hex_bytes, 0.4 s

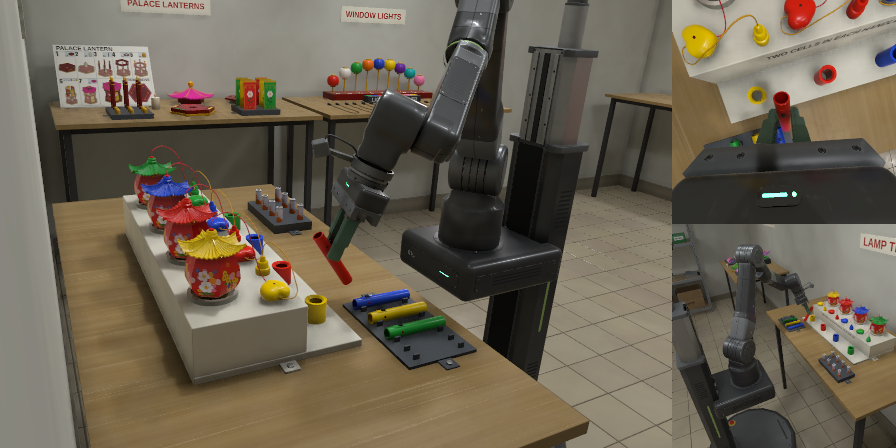R 13 351 849, -36 93 -4, -26 -6 96, 18. Base. Camera 460, 2 34 94, 100 -5 0

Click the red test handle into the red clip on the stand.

A0DAFA8027D7C9D917FF5800800800
